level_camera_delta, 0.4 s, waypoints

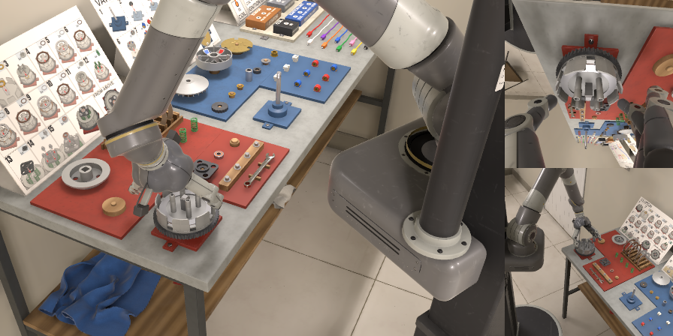R -131 764 904, 21 86 47, -90 -1 43, 109, tips 0 -69 175, 30 107 171, 0 63 178, -30 94 176. Base. Camera 862, 0 61 79, 100 -1 0

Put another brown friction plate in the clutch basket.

R500500500499500500510t500497500i500510493m500507500r500525485 B500500500
